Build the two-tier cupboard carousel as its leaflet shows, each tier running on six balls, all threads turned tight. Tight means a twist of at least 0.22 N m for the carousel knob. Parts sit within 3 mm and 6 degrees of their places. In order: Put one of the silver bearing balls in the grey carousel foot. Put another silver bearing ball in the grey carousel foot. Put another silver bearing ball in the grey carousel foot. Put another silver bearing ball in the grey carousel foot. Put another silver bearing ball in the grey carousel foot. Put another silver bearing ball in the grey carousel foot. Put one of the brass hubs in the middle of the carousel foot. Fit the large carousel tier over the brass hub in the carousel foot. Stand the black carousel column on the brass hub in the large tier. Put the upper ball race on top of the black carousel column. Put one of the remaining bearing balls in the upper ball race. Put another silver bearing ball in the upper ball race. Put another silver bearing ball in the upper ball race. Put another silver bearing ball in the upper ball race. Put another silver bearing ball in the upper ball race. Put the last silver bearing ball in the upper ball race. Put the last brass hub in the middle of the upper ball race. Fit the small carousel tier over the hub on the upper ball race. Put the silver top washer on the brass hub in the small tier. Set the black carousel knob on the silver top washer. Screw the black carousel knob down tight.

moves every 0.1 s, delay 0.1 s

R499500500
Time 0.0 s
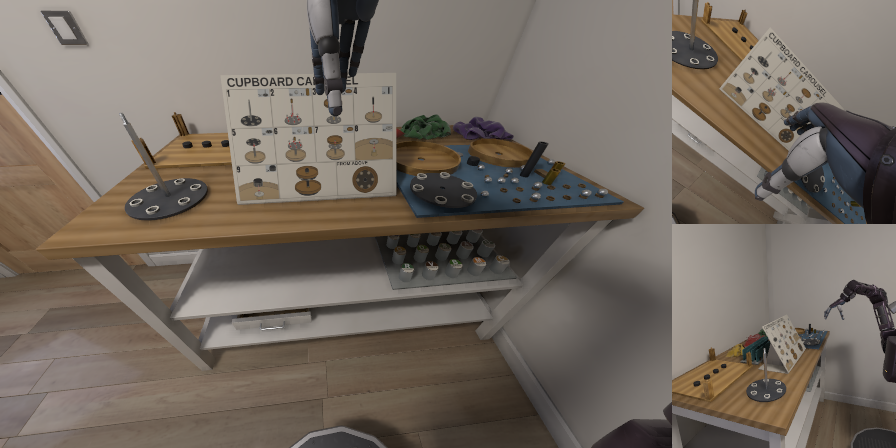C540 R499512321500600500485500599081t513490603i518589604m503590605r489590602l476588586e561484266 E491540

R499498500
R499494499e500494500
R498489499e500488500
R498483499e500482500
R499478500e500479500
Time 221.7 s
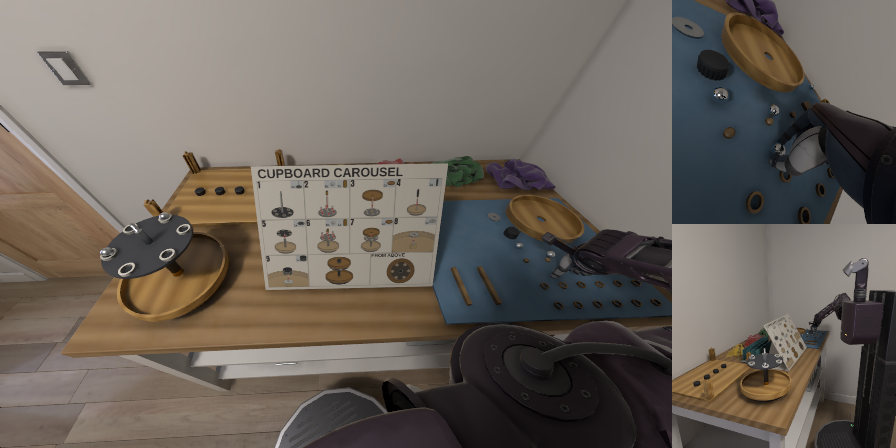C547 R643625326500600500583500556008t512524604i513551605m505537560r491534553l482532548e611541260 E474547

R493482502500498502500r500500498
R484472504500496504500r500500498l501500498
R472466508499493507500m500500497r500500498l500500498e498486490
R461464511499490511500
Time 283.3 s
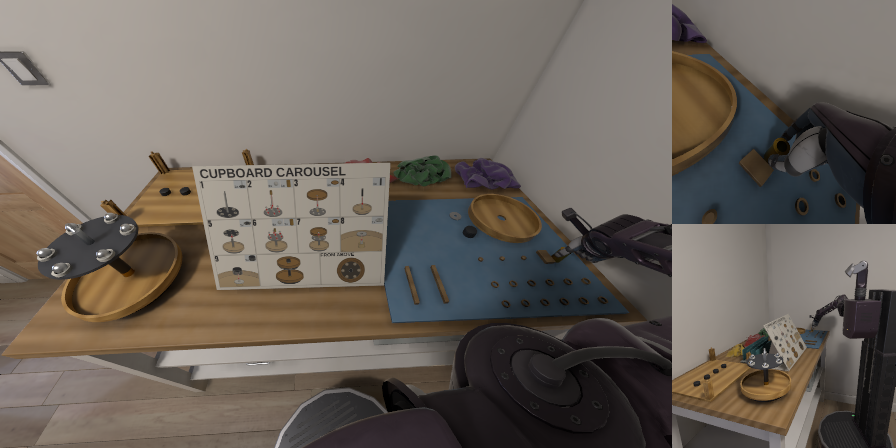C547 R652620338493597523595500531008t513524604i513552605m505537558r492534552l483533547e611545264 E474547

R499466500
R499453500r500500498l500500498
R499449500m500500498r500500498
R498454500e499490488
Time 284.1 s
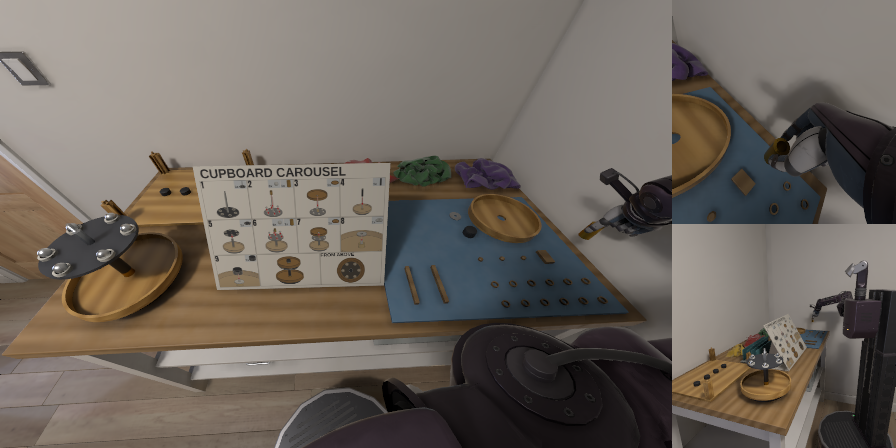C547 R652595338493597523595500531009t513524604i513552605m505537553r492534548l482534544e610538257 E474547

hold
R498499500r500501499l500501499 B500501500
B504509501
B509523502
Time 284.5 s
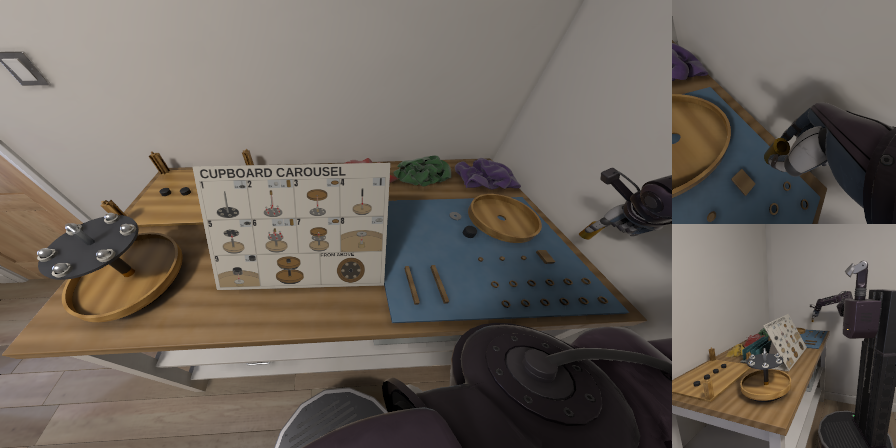C547 R651596338492597523595500531009t513524604i513552605m505538553r492535547l482535543e609538257 E474547

B513535503
B514538503
B512532503
B507518502
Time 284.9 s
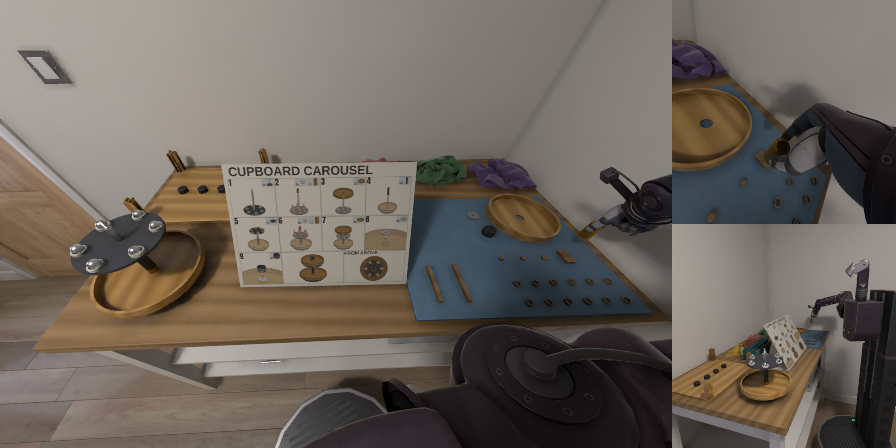C547 R652594337493597523595499531009t513524604i513552605m505538553r492536547l482535542e614537256 E474547

hold
hold
hold
hold
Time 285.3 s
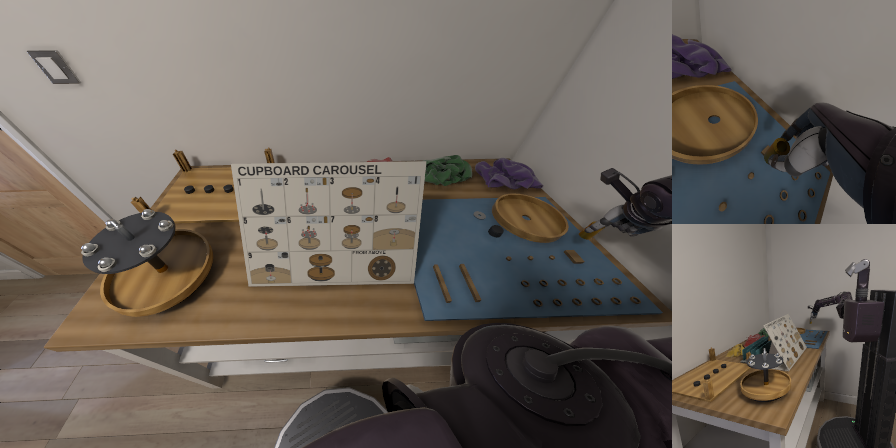C547 R652596338492597523595500531009t513524604i513552605m505538553r492536547l482535542e610538257 E474547

hold
hold
hold
hold
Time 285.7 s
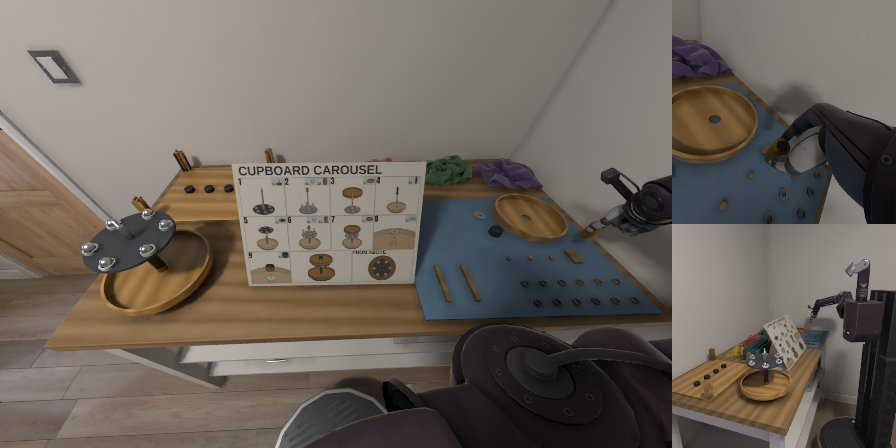C547 R652595338493597523595499531009t513524604i513552605m505538553r492536547l482535542e611538257 E474547

hold
hold
R491494499500493500500
R483490498500486500500
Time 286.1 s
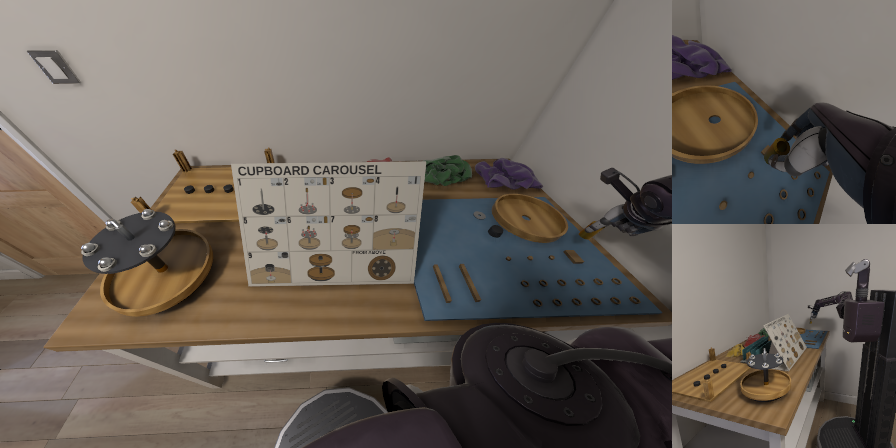C547 R651595338493597523595500532009t513524604i513552605m505538553r492536547l482535542e610538257 E474547

R478487497500481500500
R476487498500479500500
R475489498500479500500
R475490498500479500500
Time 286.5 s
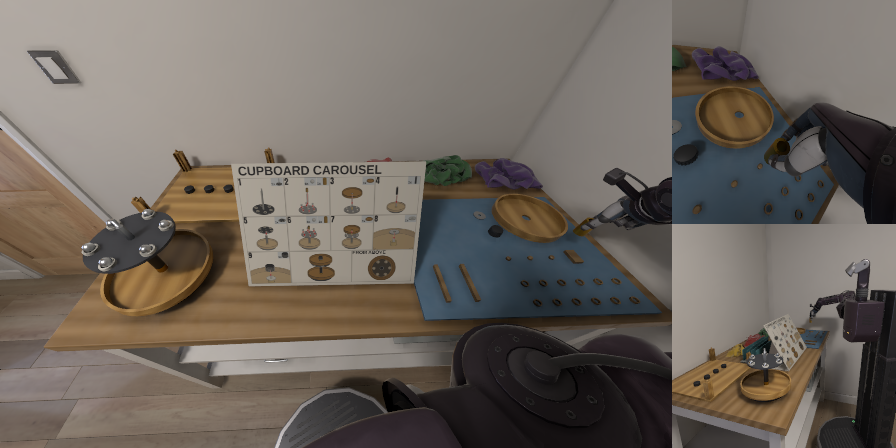C547 R642590336487597520581499558009t513524604i513552605m505538553r492536547l482535542e610536249 E474547

R475490498500480500500
R474490498500480500500
R473491497500479500500
R472491497500479501500
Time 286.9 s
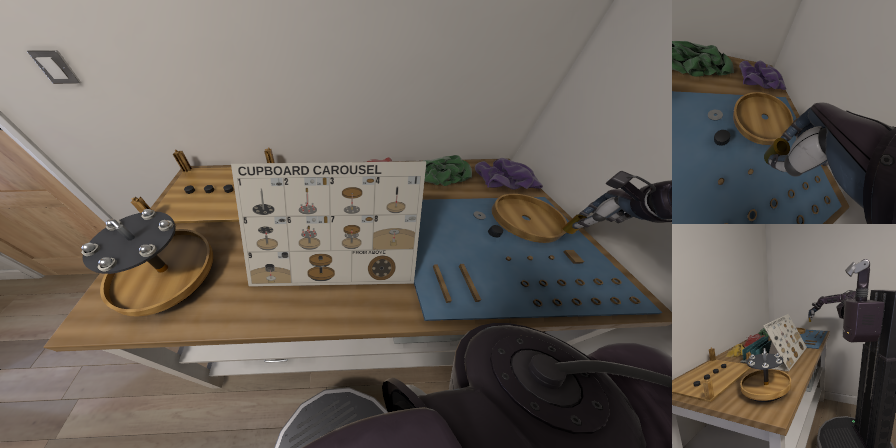C547 R632587335482597515562499579009t513524604i513552605m505538553r492536547l482535542e610537244 E474547

R471492497500479501500
R470492497500480500500
R468493497500480500500
R467494497500480500500
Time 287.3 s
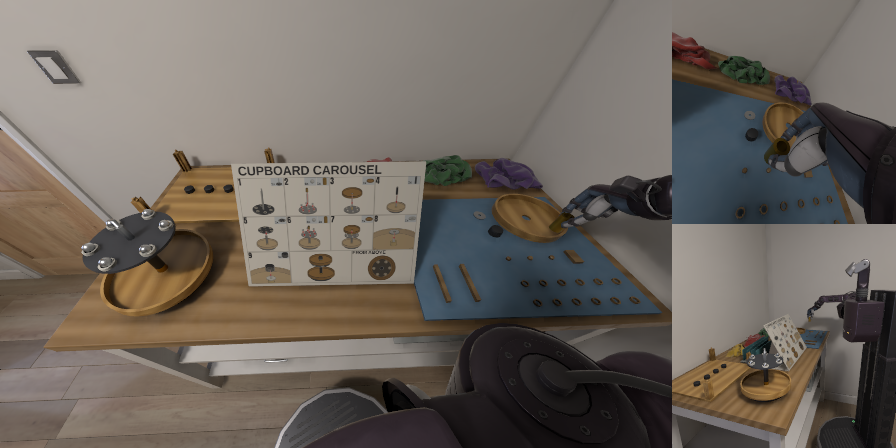C547 R620584334478597510538499593009t513524604i513552605m505538553r492536547l482535542e610539241 E474547

R465494497500479501500
R464494497499479501500
R462495496499479500500
R460497496500479500500
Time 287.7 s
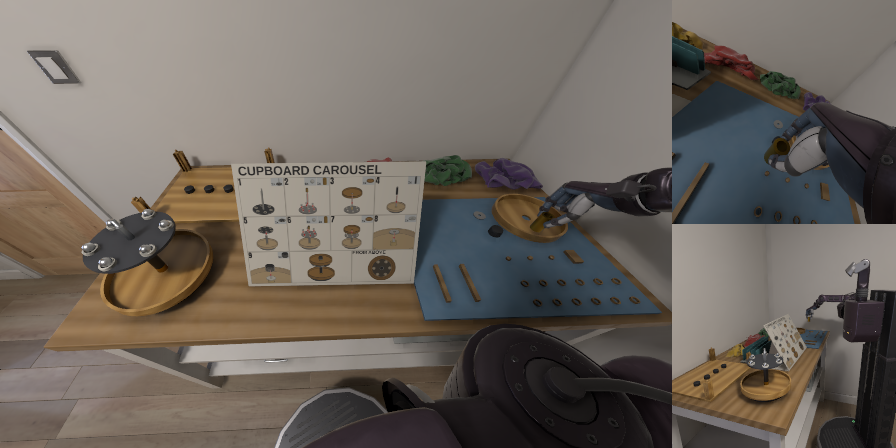C547 R606582332476597503509500600009t513524604i513552605m505538553r492536547l482535542e610542241 E474547

R458497496500480500500
R456498496500480501500
R455498495500480501500
R453499495500479500500
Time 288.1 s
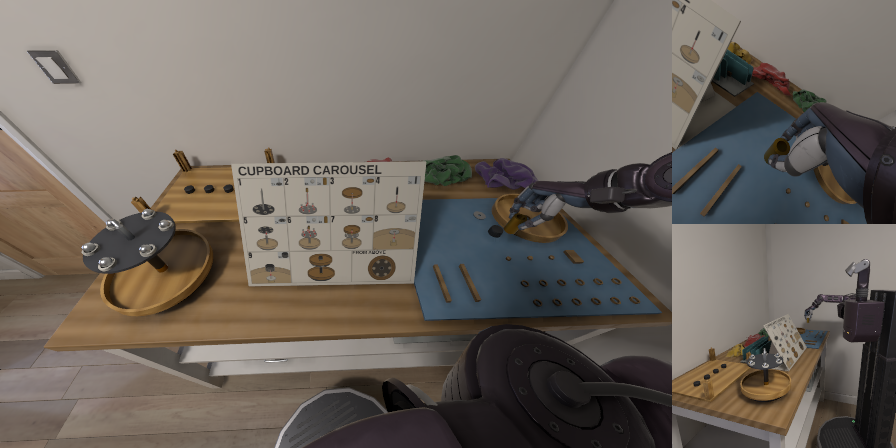C547 R592581330476597497485499599009t513524604i513552605m505538553r492536547l482535542e611543242 E474547

R451499495499479500500e502506516
R449500495499479500500e503507517
R448500495500480500500e502507521
R447500495500480501500
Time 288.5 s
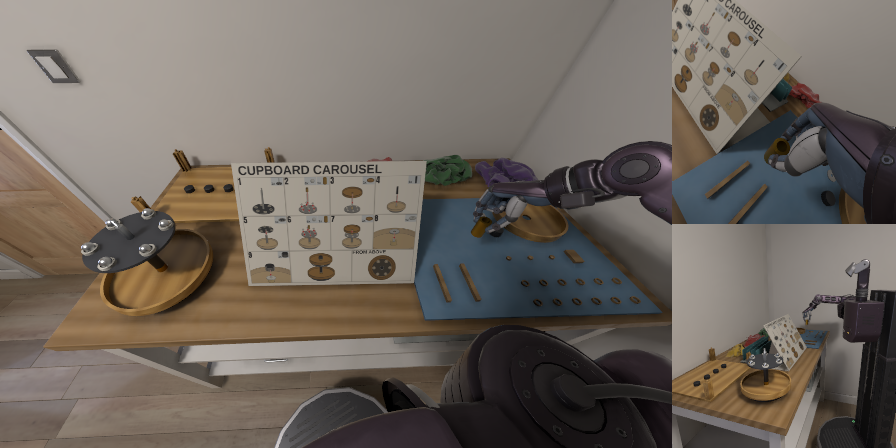C547 R573581327478597490457500590009t513524604i513552605m505538553r492536547l482535542e611546247 E474547

R445501495500480501500
R445501495500479500500
R444500495500479500500t500516495i503485496r499501500
R444499496499480500500
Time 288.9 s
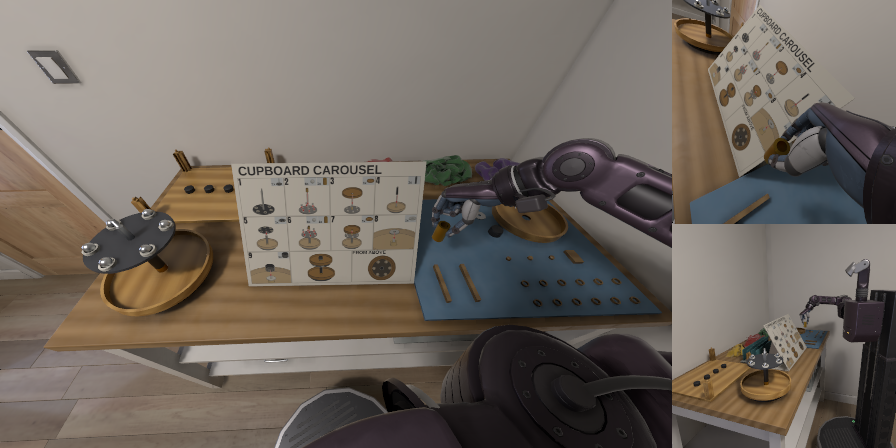C547 R551581325482597485433500575009t513524604i513552605m505538553r492536547l482535542e612546258 E474547

R443499496499480501500
R442498497500480501500
R440497497500480501500
R439496497500481500500
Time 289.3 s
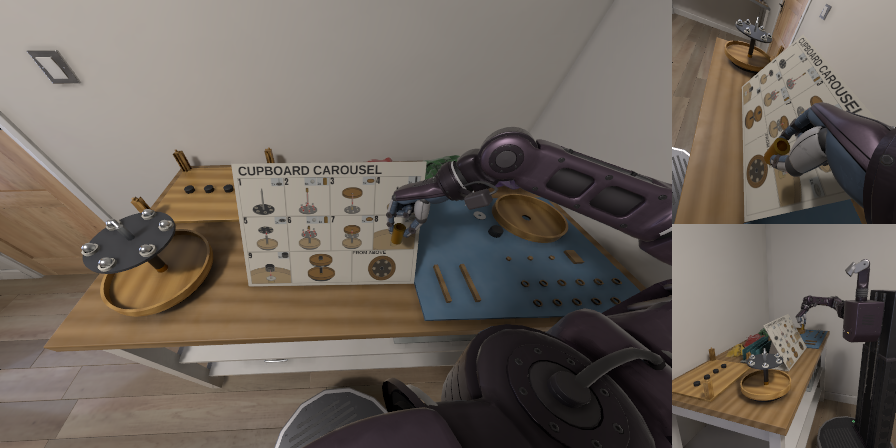C547 R529581323487597480415500553008t511525604i515553606m505538553r491536547l482535542e608548278 E474547

R438495498500483500500t504516495i501484494
R439494499500486500500
R439493499501489501500e456505553
R440493499501491501500e453501546
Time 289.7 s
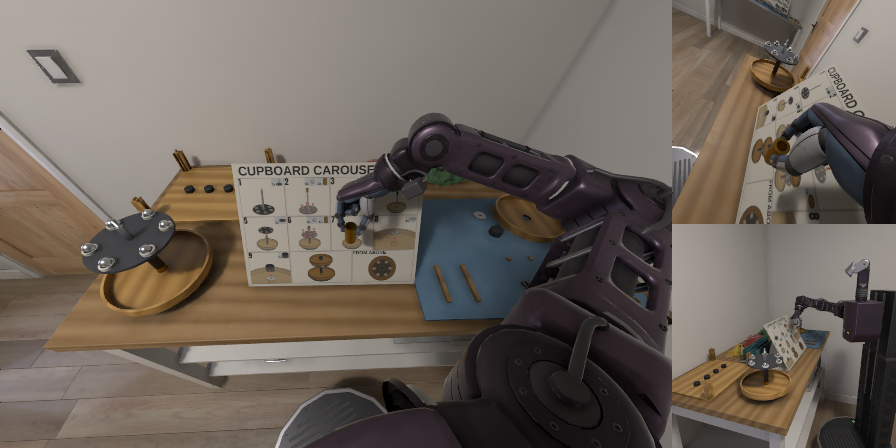C547 R505579322492597477406501533009t512524604i513553606m505538553r491536547l482535542e594552302 E474547

R440493499500494501500
R440492500500497500500
R440492501
R440492501501501501500
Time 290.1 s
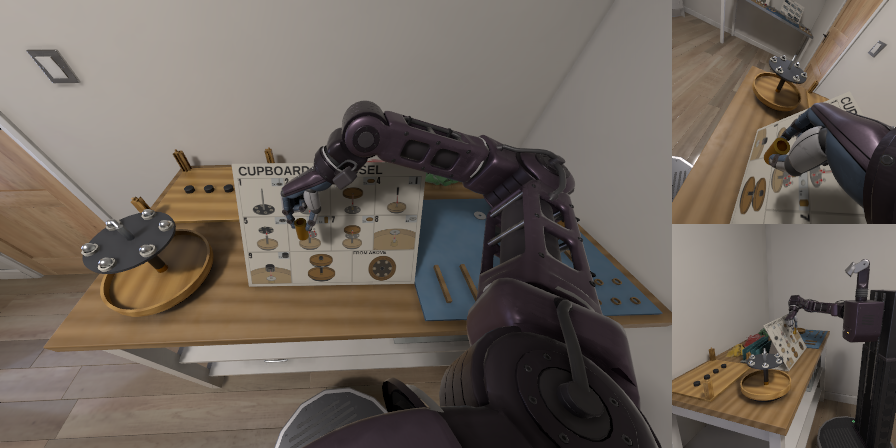C547 R481576322494597476403500525009t513524604i513553606m505538553r491536547l482535542e573552320 E474547

R440491501500504501500
R441491501500506501500e447488514
R440491501501508500500e446486510
R441491502501509500500
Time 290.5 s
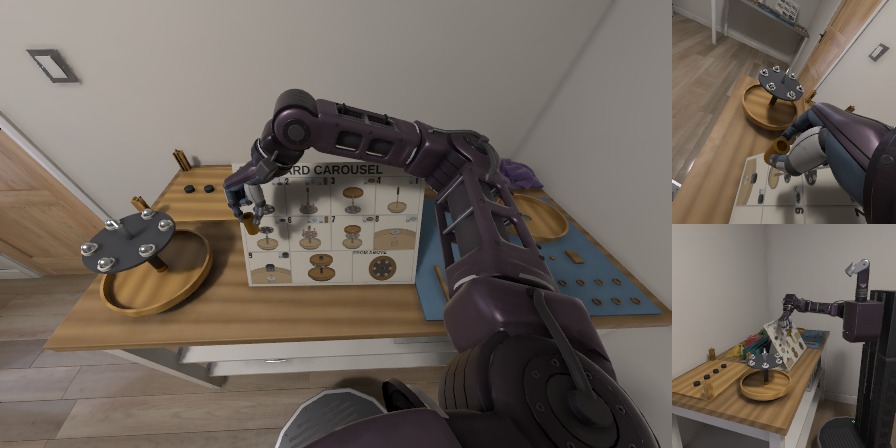C547 R457573323493597476405500530009t513524604i513553606m505538553r491536547l482535542e550549328 E474547

R441490502501510501500
R441491503500512501500
R441491503501513501500
R441491503501514501500
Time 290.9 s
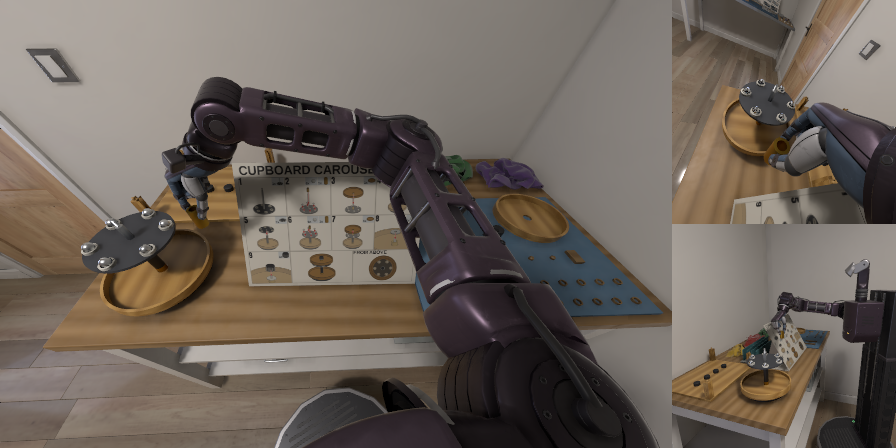C547 R434569324490597477410501543009t513524604i513553606m505538553r491536547l482535542e527544329 E474547

R442491503501514501500
R443492503501514501500e445488479
R446493503501514501500e446486474
R451495502501514501500e451485471
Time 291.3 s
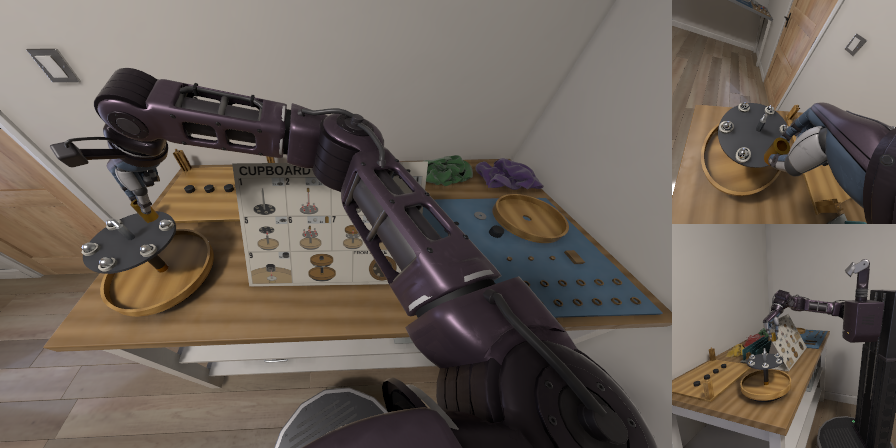C547 R411567325486597480419501558009t513524604i513553606m505538553r491536547l482535542e505540323 E474547

R459496502501512501500e458486470
R467497503501510501500
R477501503501508501500
R485504503501506501500
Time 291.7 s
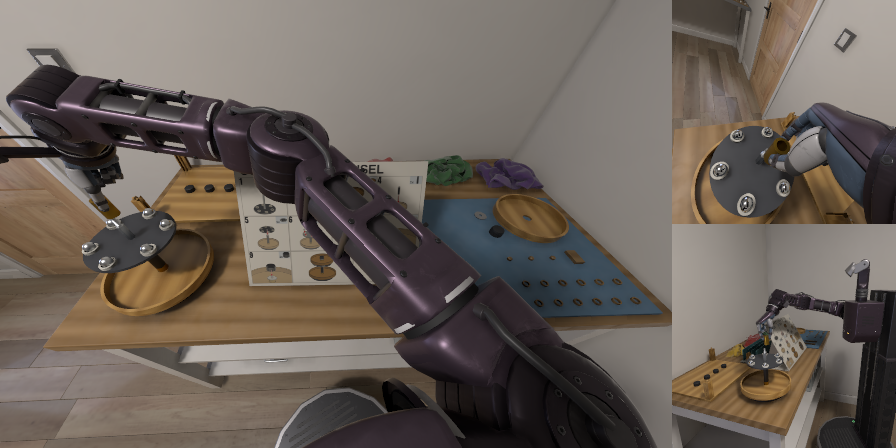C547 R395565326483597482428501570009t513524604i513553606m505538553r491536547l482535542e487535311 E474547

R493504502
hold
hold
hold
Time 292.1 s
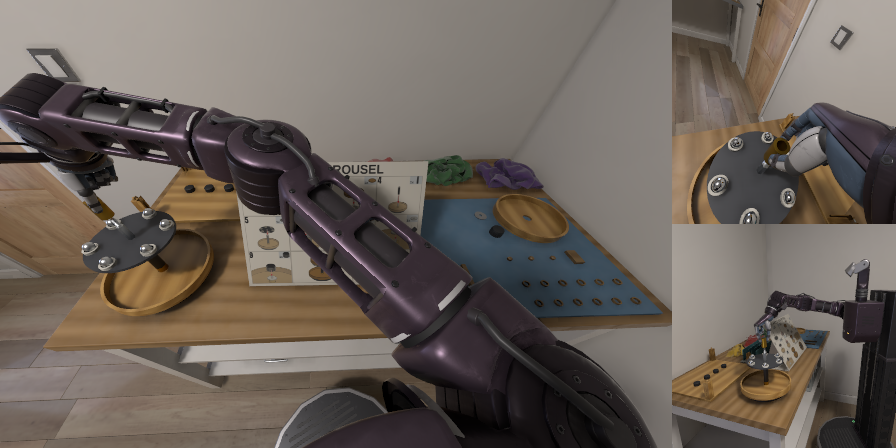C547 R392567326482597484431500572009t513524604i513553606m505538553r491536547l482535542e482536307 E474547

hold
hold
R502499499
hold
hold
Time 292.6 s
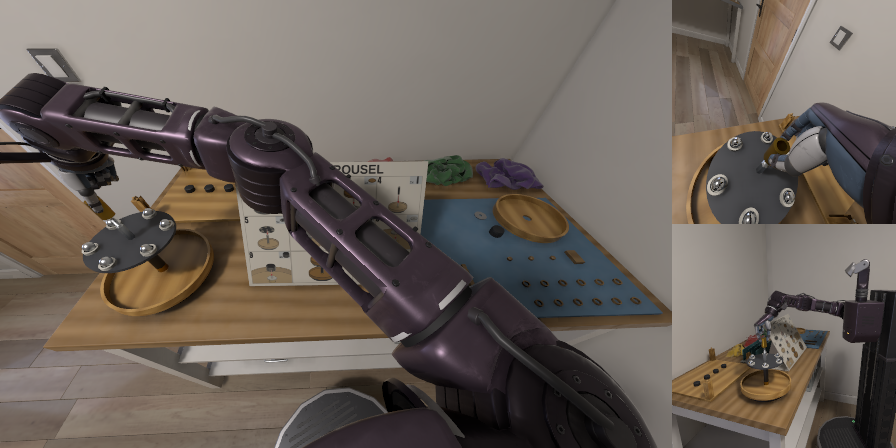C547 R392567326482597484431499572009t513524604i513553606m505538553r491536547l482535542e483536307 E474547

hold
R501501498501500501500
R501503497502500503500
R501506498
R501509499
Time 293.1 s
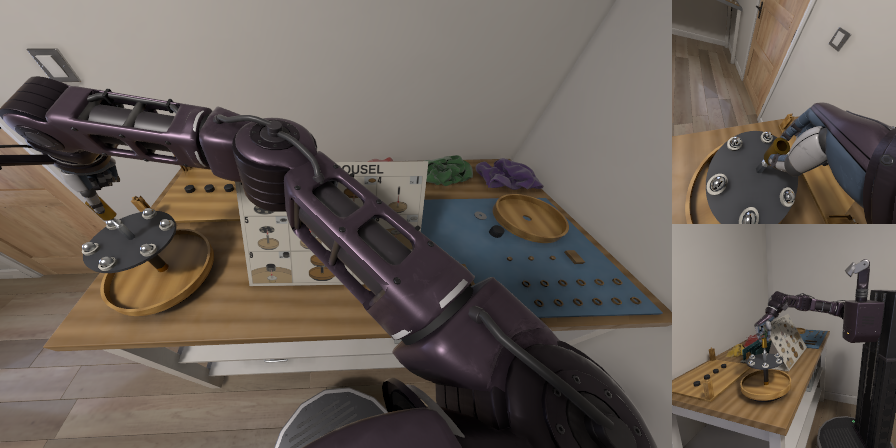C547 R392567326480597485431497572009t513524604i513553606m505538553r491536547l482535542e484536309 E474547

R500512499
R500513498
R500515498
R501516498
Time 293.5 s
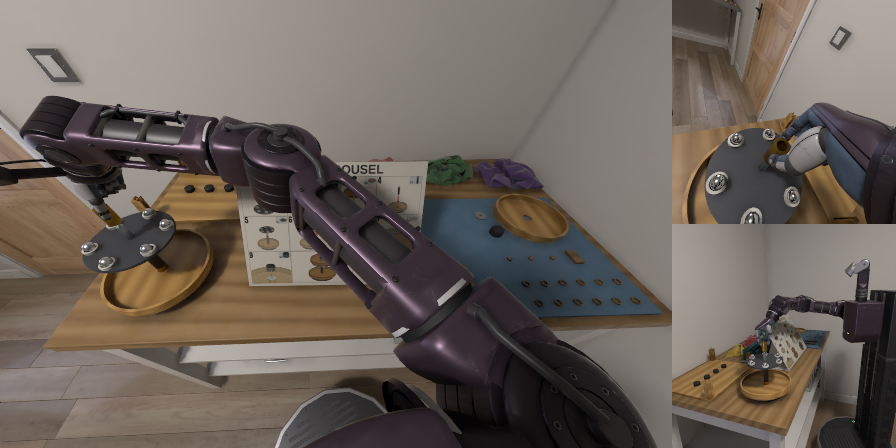C547 R392572326479597485431496572009t513524604i513553606m505538553r491536547l482535542e485540311 E474547

R501516499
R500514499
R500513499
R501511499
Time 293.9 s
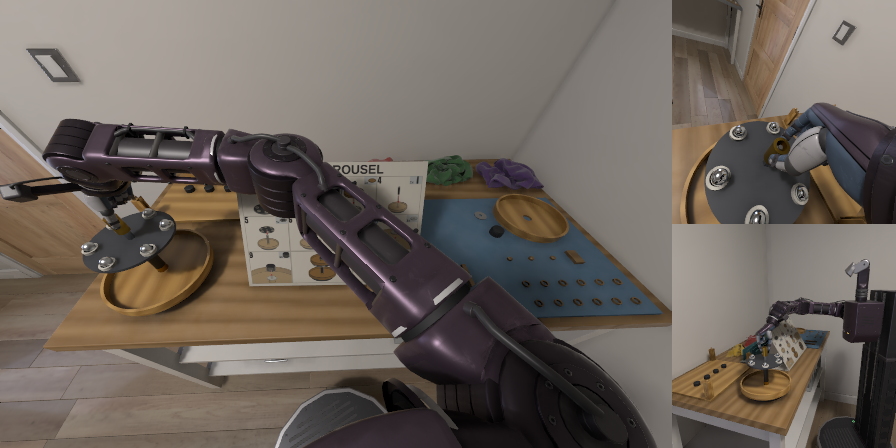C547 R392578326479597485431496572009t513524604i513553606m505538553r491536547l482535542e486542311 E474547

R501508499
R500506499
R500503499
hold
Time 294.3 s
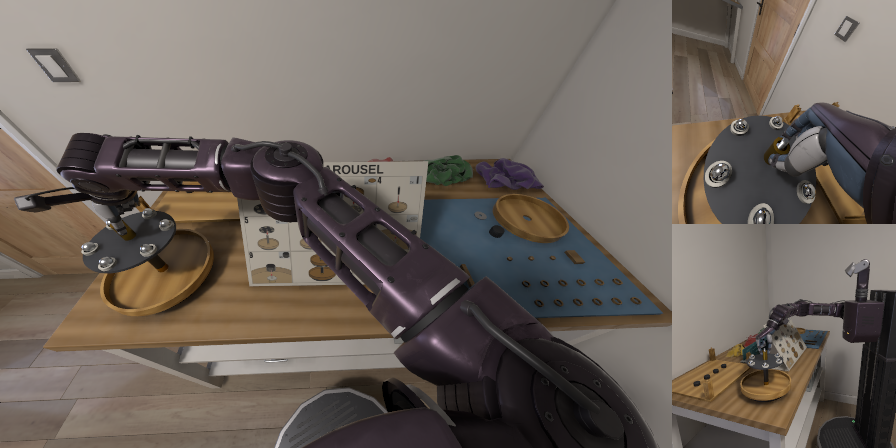C547 R392582326480597485431496572009t513524604i513553606m505538553r491536547l482535542e486545312 E474547

hold
R500500499t502512497i502488496
Rt501504499i501496499
Rt500499500i500501500
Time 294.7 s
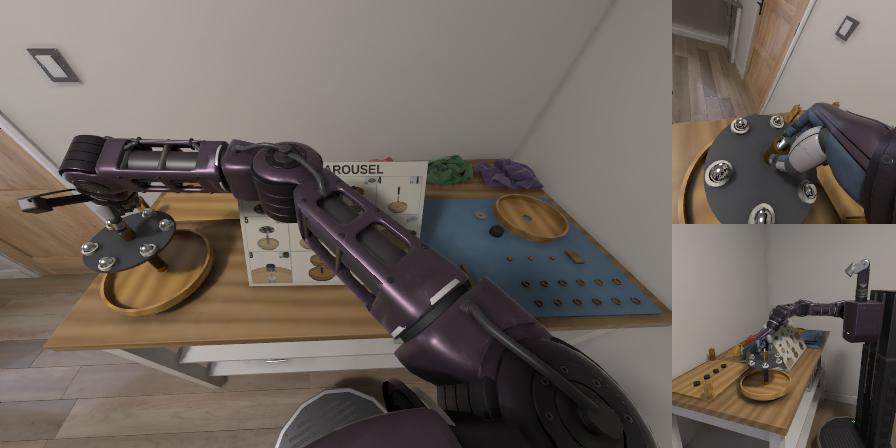C547 R392583326480597485431496572009t513524604i513553606m505538553r491536547l482535542e486545312 E474547

Rt499497500i499503500
Rt499495500i499505500
Rt500492500i500509499m500499504r500498502l501498502
Rt500495500i500506499r500499502l500498504
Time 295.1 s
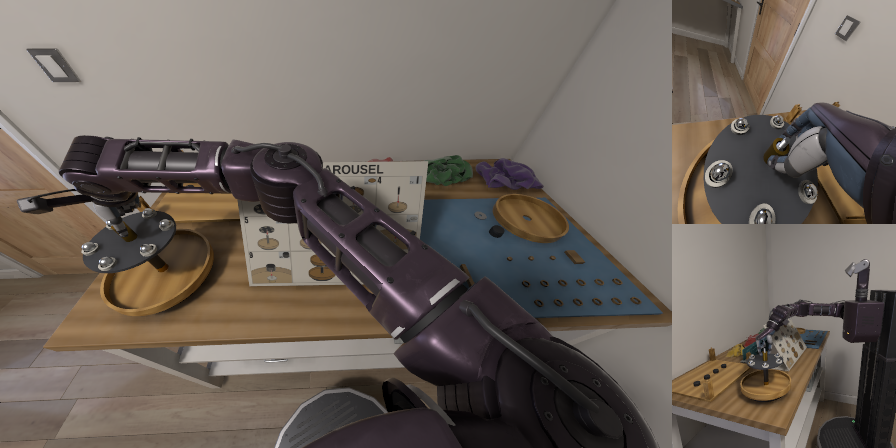C547 R392583326480597485431496572013t513521604i513556606m505538553r491536547l482535542e486545312 E474547

Rt500498500m500499507r500498505l500499503
R501499499m500500506r500499503l500499505
R502495499i500499500m500500505r500500502
R503489500m500500503r500500502l501500503
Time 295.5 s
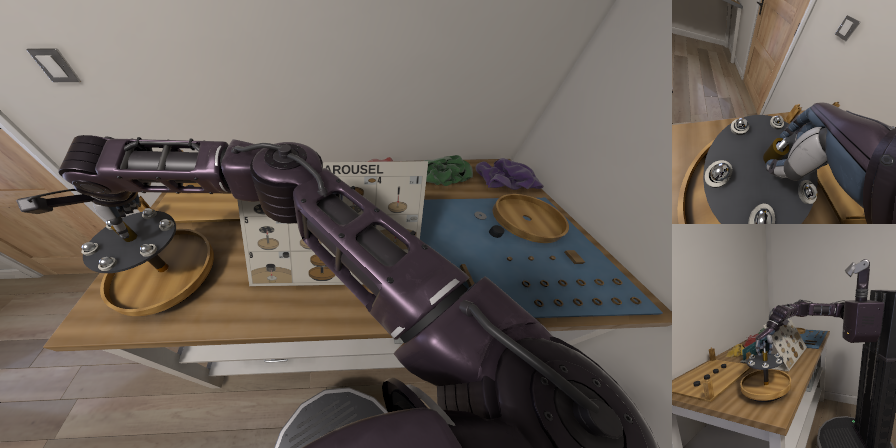C547 R392583326480597485431496572020t513517604i513562605m505536559r491534551l482533546e486545312 E474547

R503484501e501487500
R504481502l501500501e503488501
R504478502r500500502l500500501e502487500
R504480502
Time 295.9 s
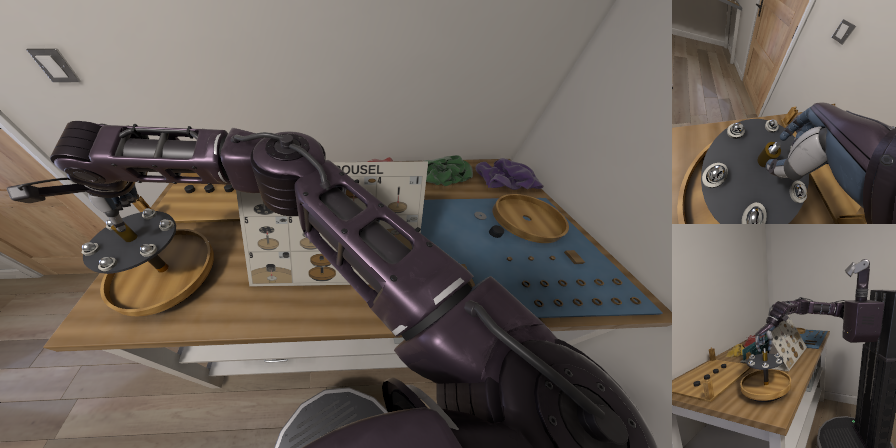C547 R394577327479597485431496572019t513517604i513561605m505536562r491534553l482533549e487541312 E474547

R503486501
Rr500500501
hold
hold
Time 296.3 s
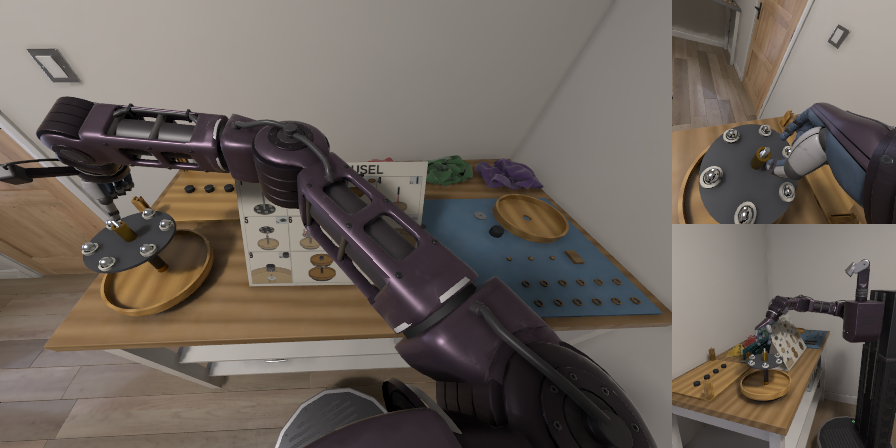C547 R395572328479597485431496572019t513517604i513561605m505536562r491534555l482533550e487538312 E474547

hold
Rt500497501i500504501m500500504r500499501
Rt500489502i501513502m499502517r500498510l501499503
Rt500480501i501519501m498519536r499507532l501501522
Rt500477498i503520499m498546539r498537546l498520539
Rt500482497i502515497m499546526r498552537l494550534
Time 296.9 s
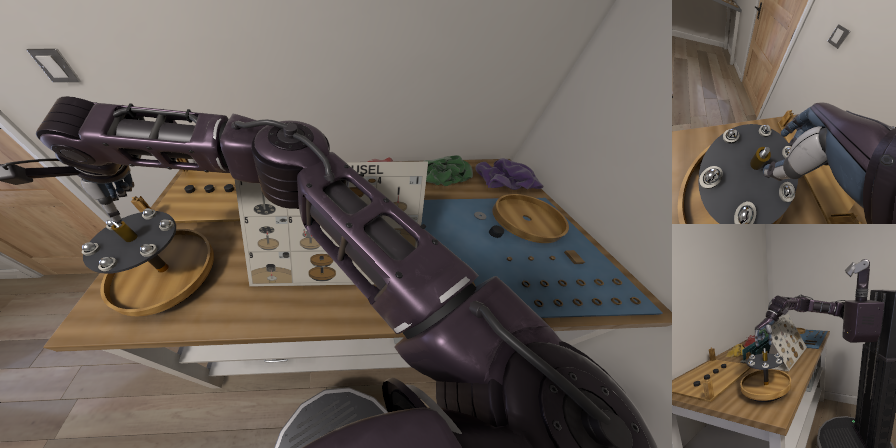C547 R395572328480597485431496572036t513507606i514573607m504538579r491532567l483531555e488538312 E474547

Ri503509497m500533508r499546517l493551517
Rm500518500r500527501l496538498
Rr500513498l500513495
R501498499t500505501i501496500m500493500r500497499l501492502
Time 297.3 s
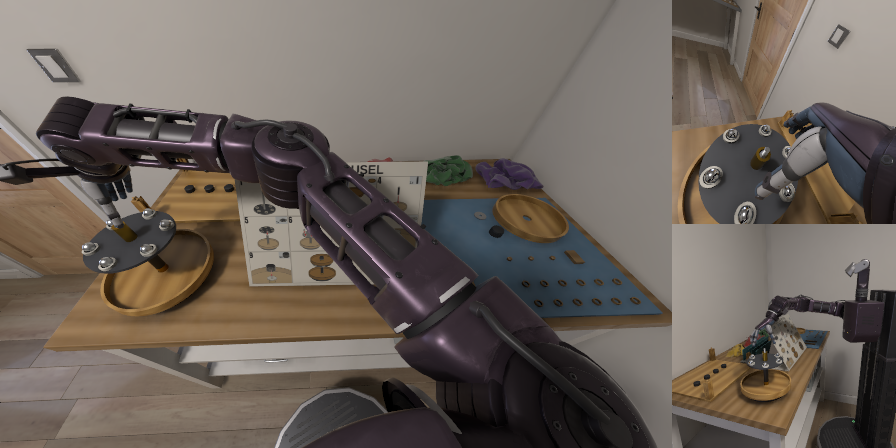C547 R395572328480597485431496572081t513490603i517586605m503587605r489585603l476584588e488538312 E474547

R505490501t500511501i501490500r500490499l501493503
R512480503501501500500t500515501m500489500l500493503
R527475509502502501500t500513500m500488500r500489500l500487502
R540476514502502502500t500511500i500493499m500488500r500488500l500484501
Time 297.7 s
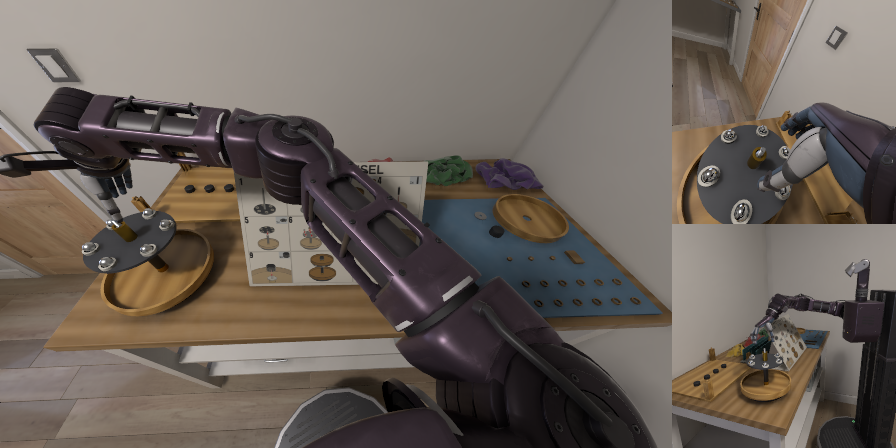C547 R397568329480597486431496573065t513499605i518576606m503578605r489578602l477577590e490536313 E474547

R550479520502503502500t500512500i500489500m500488500r500488500
R553482521502504502500t500512500i500489500m500488500r500488500l500489500e552489521
R554484521503504502500t500511500i500488500m500488500r500488500l500495500e554491518
R555485521503504502500t500510500i500488500m500494500r500490500l500495500e555493514
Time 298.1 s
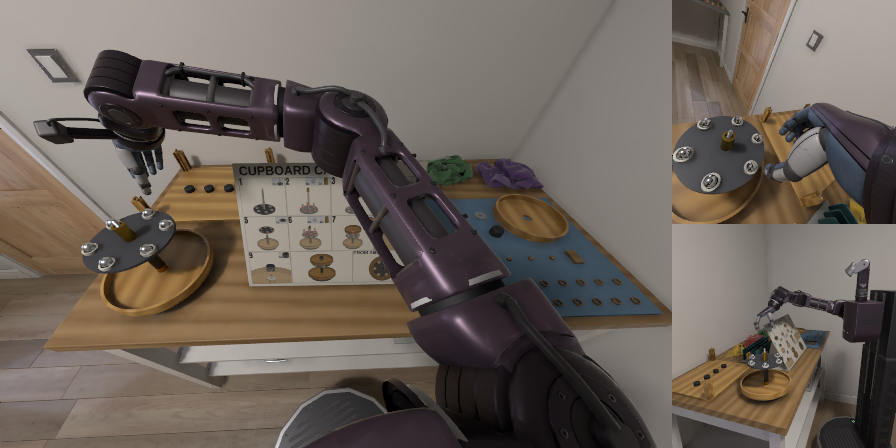C547 R414560336476597490435492575040t513513605i518566606m503564606r489565602l477561592e507532322 E474547

R556487522503505501500t500508500i500494500m500494500r500494500
R555488523502505501500t500503500i500495500r500497500
R554489524502505501500m500498499
R554490524503506502500t500505498i500494499m500498499
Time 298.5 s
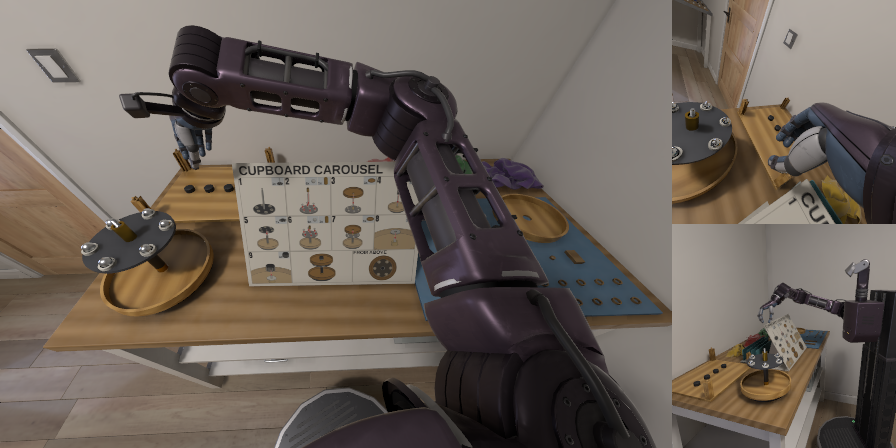C547 R436554346473596496440486579021t513523605i518556606m503556606r489555602l477556592e529530327 E474547

R553492524503507502500t500503499i500498499e548503498
R553493525503508502500t500507499i500496499m500498500e546502495
R552495526503509501500t501509498i500496499m500497500e543504493
R553497526503510501500t501508498e541507491
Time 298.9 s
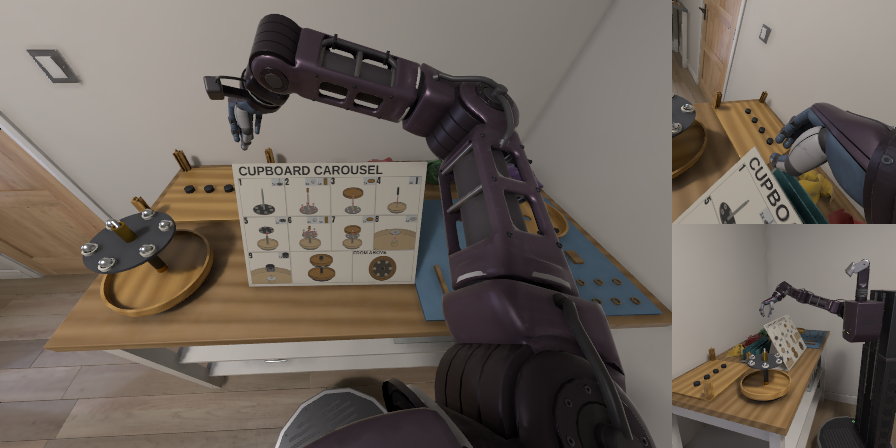C547 R457551356469595502448481584014t513526604i518552605m503554605r489555602l477556592e548532326 E474547

R552499526502511502500t500495501i500503501m500501500e540508489
R553501526502512502500t499492502i500505501
R554504524502513501500
R554507521502514501500
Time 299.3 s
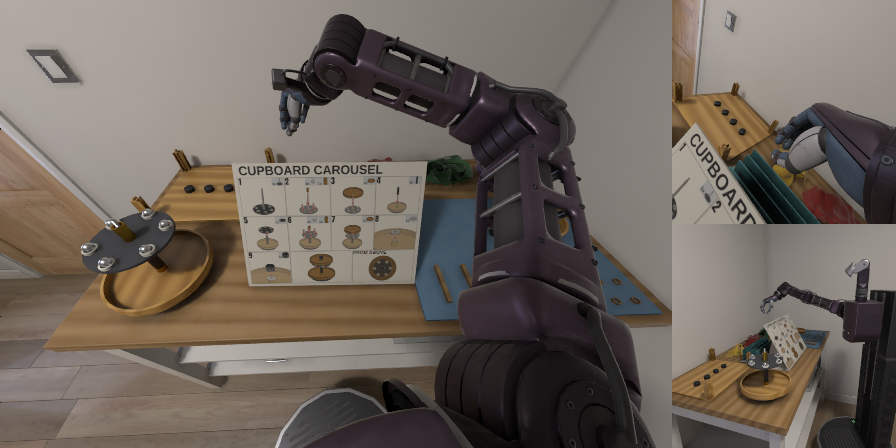C547 R479551368468594510462477590012t513528604i518552605m503553605r489555602l477556592e564535322 E474547

R554509518502515501500
R555510517502515500500
R555512514501515499500
R556513512501515499500
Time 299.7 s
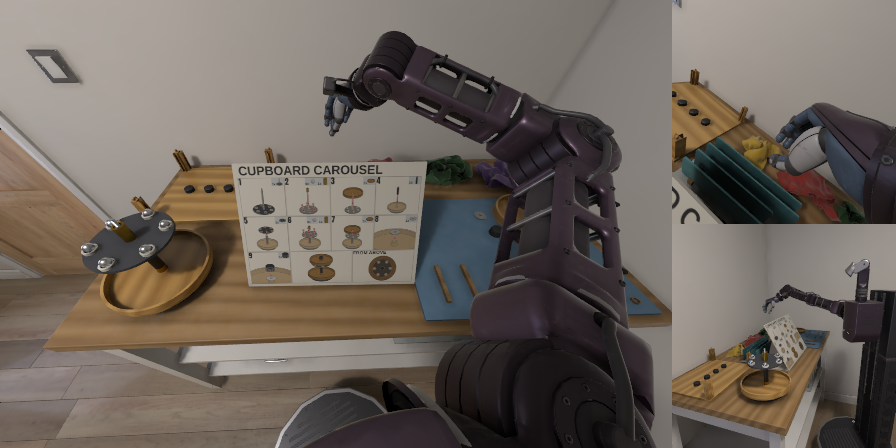C547 R501554376469593519481474595017t512525604i518554605m503554605r489555602l477556592e577540316 E474547

R556513510501515500500e527508479
R556514508501515500500
R556515506501515499500
R556516505500515498500
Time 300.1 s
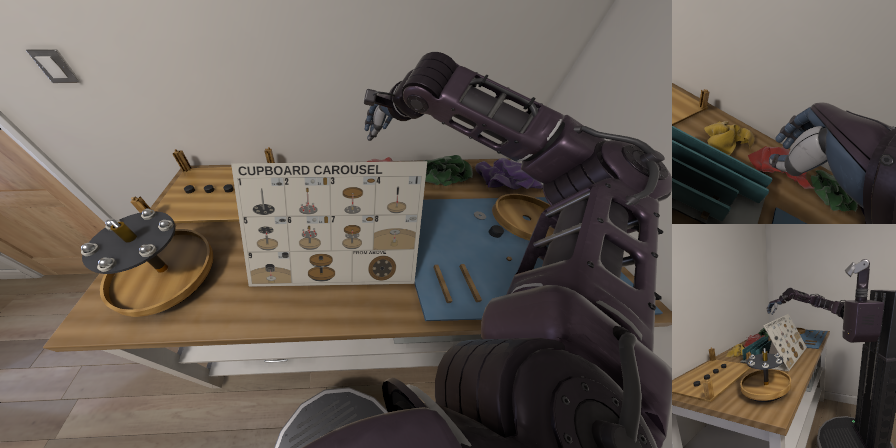C547 R527560382475593527503473596017t512525604i518554605m503554605r489555602l477556592e590545306 E474547

R556516505500515498500
R555517504500515498500
R556518502500516498500
R556518501500516498500
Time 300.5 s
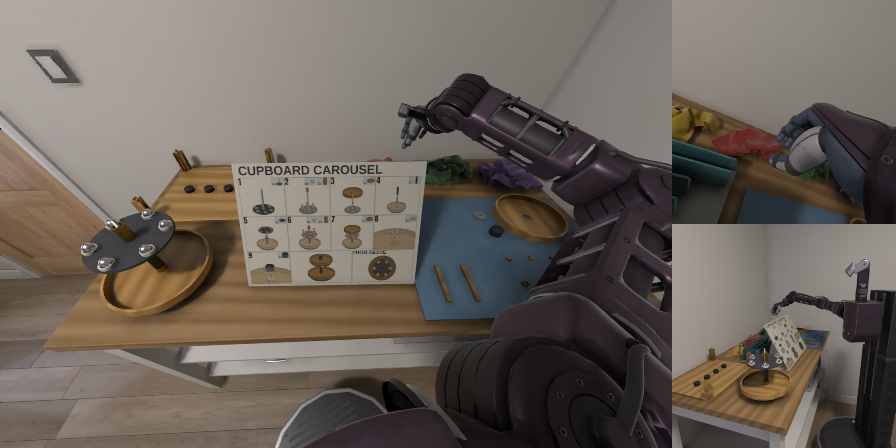C547 R547566384482593531520473594017t512525604i518554605m503554605r489555602l477556592e596548300 E474547

R555519500500515498500
R554520499499516497500
R554521498499516497500
R553522498499516496500
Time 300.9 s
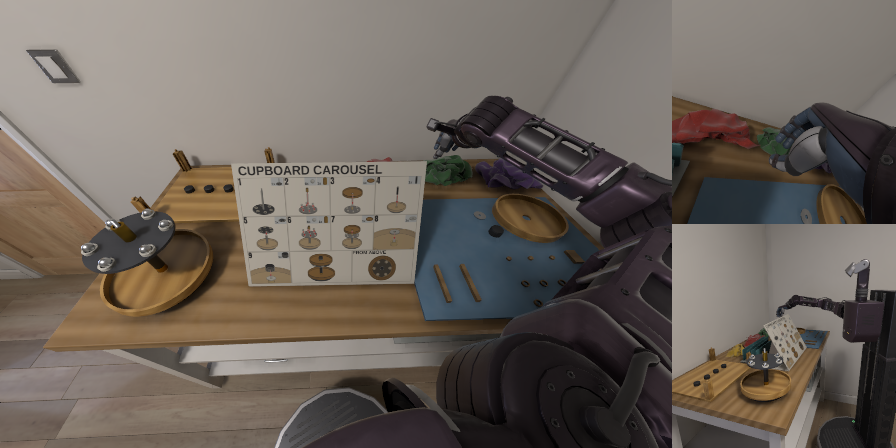C547 R570574385491594533539473588017t512525604i518554605m503554605r489555602l477556592e601551292 E474547

R553524496499517496500
R552525494499518495500
R551527493499518494500
R549529491499518494500
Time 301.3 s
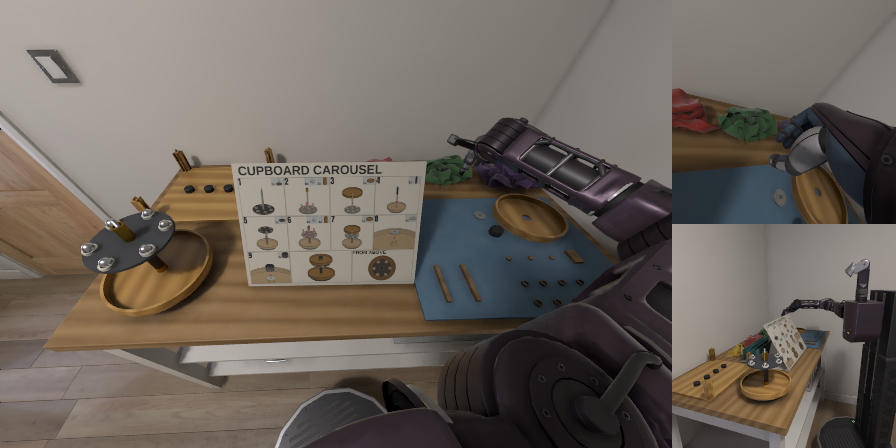C547 R595585383506595532559471575017t512525604i518554605m503554605r489555602l477556592e604552287 E474547

R546531490499519493500
R545533488499519493500
R541534487499519492500
R538534486499518492500
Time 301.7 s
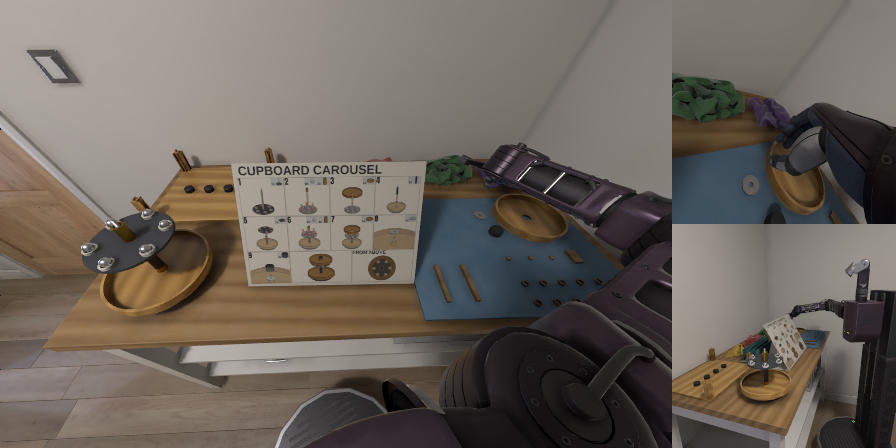C547 R612597379520594528572467561017t512525604i518554605m503554605r489555602l477556592e604553287 E474547

R532532487499516492500
R526528488499514493500
R516523491499510495500
R509518494499506497500
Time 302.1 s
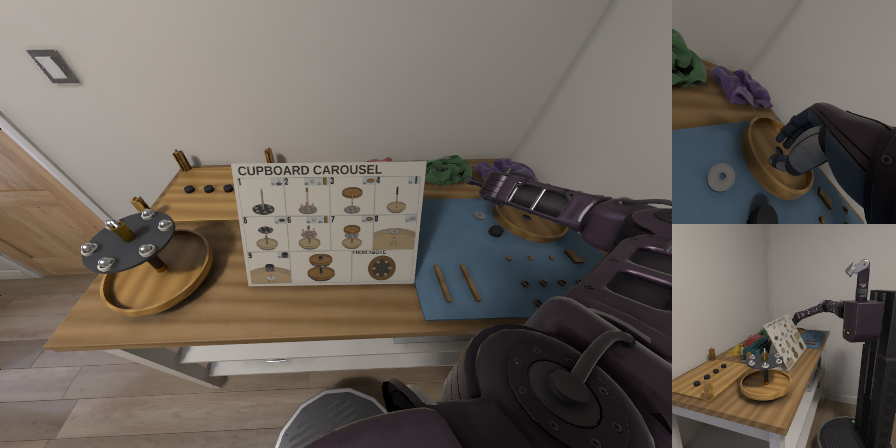C547 R627610374535591521580460544017t512525604i518554605m503554605r489555602l477556592e602554291 E474547

R504512497
R500506499500501499500
hold
hold
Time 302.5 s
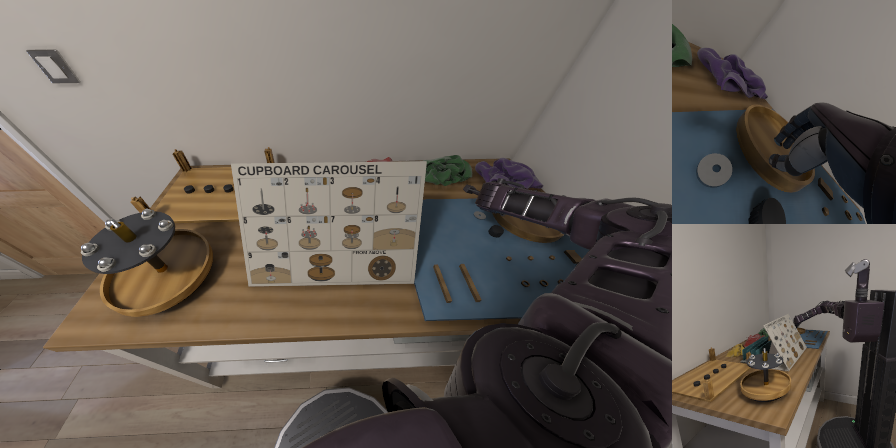C547 R629615373539590518581457539017t512525604i518554605m503554605r489555602l477556592e600556294 E474547

hold
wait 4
R498506500500500501500
R498513500
R498517500
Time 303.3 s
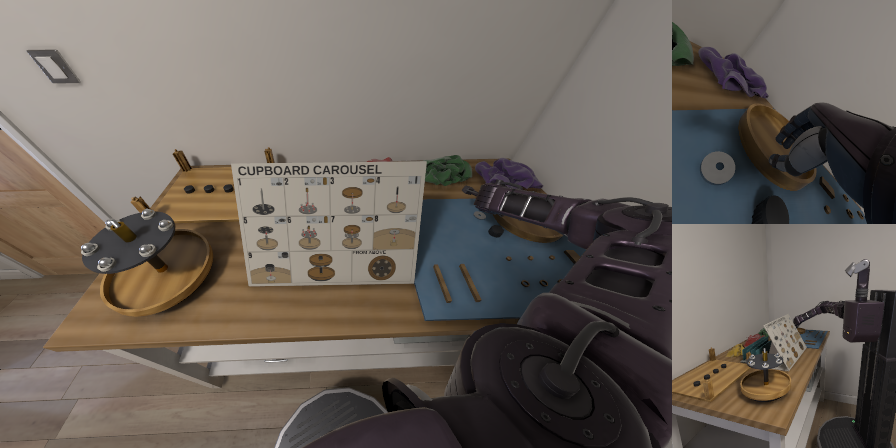C547 R629618373538591518582458539017t512525604i518554605m503554605r489555602l477556592e599556295 E474547

R499516500t500505500i500495500m500496500r500495500l500495500
R499512499
R499508499i500495500m500496500r500494500l500495500
Rt500504500i500495500m500496500r500494500l500495500
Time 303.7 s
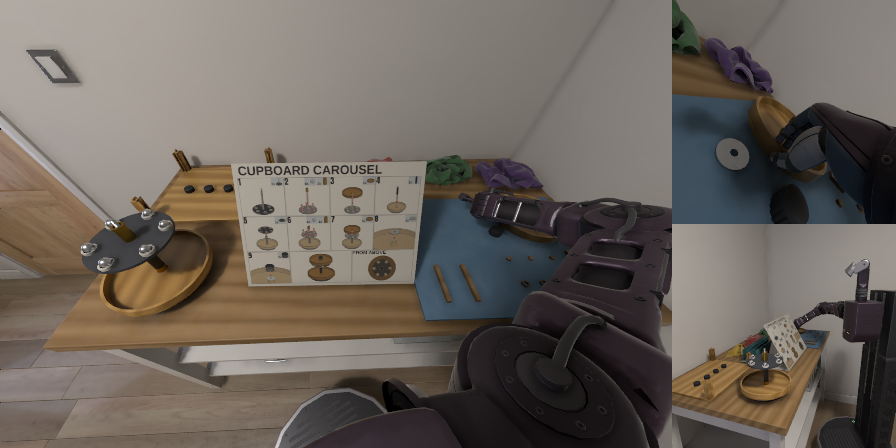C547 R629623373538591518582458539010t513528604i518551605m503551605r489551602l477552592e598557297 E474547

Rt500504500i500499500m500496500r500494500l500495500
Rt500504500m500496500r500494500l500495500
Rt500504500i500501499m500495500l500495500
Rt500499500m500495500
